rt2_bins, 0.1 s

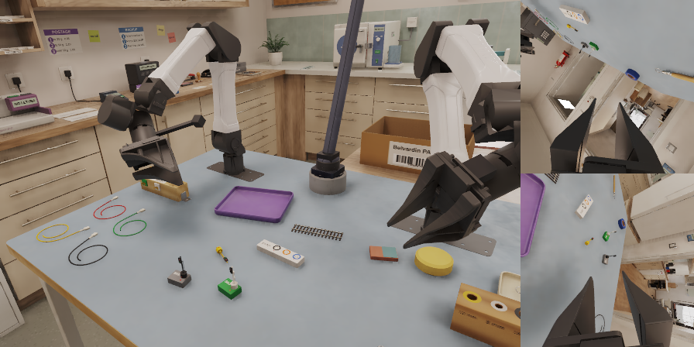R 368 -158 139, 38 77 -51, 39 36 85, 48. L 312 299 136, 74 -58 -34, 44 80 -42, 36. Camera 755 422 424, -69 -61 -40, -64 76 -6

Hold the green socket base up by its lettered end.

0 133 138 129 117 116 145 92 130 125 129 130 127 123 133
